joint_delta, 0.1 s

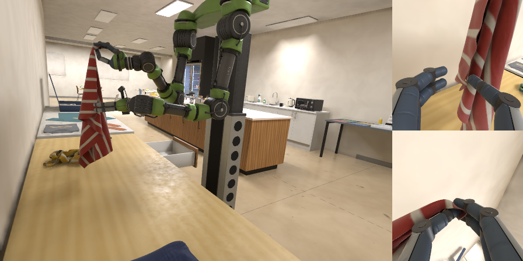R joints -35 10 119 -59 -69 65, 608 -101 1444, 72 -51 47, -59 -10 80, 0, tips 0 -3 144, 12 1 146, -12 2 146. L joints -8 2 95 80 -69 15, 614 -22 1179, 80 -58 -14, -58 -81 0, 35, tips 0 26 145, 12 -26 147, -12 -26 147. Torso joints 835. Base. Camera 784 1032 1309, -54 -81 -21, -84 54 7

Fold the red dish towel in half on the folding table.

R500501500499499500501t500524484i500479487m500479488 L493512486500507499500t500500500i500500500m500500500 B500500500
